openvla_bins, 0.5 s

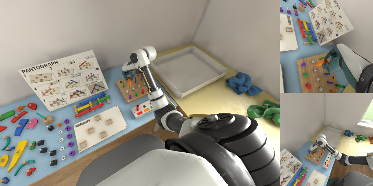R -71 -95 705, -1 56 83, -95 -26 16, 5, tips 14 31 124, 16 59 125, 7 43 67, -10 42 59, -22 41 54. Base. Head -29 54. Camera 702, 1 -57 -82

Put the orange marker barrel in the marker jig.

181 194 103 130 87 68 0 128 128 128 128 128 128 128 128 128 128 128 128 128 128 128 128 128 128 128 128
